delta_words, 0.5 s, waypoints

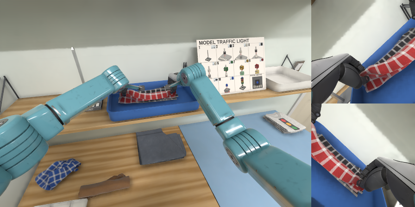R 80 345 619, -7 95 32, -21 -33 92, 2, tips 16 39 124, 21 56 125, 5 56 125. L -150 333 571, -8 94 34, 20 35 -92, 1, tips 17 -40 123, 21 -56 124, 4 -56 124. Base. Head -13 34. Camera 1564, 0 57 82, 100 0 0

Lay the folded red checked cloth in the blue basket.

R right 4 down 7 near 16 tipnear 5 tipright 1 close 2t501515494i499489496m500495498 L right 3 down 13 near 16 tipnear 5 tipright 1 close 1t500487495i499510496m500504498 B500500500 E500501
